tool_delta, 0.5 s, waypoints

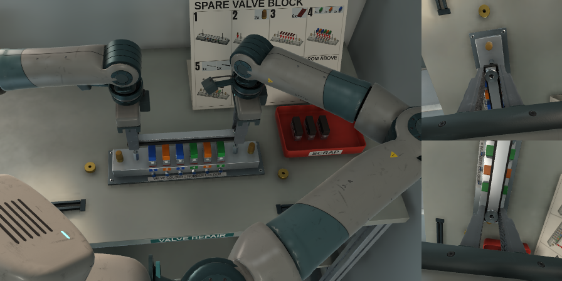R 117 926 645, 0 100 -1, -11 0 99, 26. L -132 926 619, 0 100 0, -10 0 99, 26. Base. Camera 1854, 4 83 56, 100 -5 0

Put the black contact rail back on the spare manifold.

R500500529499500500490 L500500528500499500490 B500500500
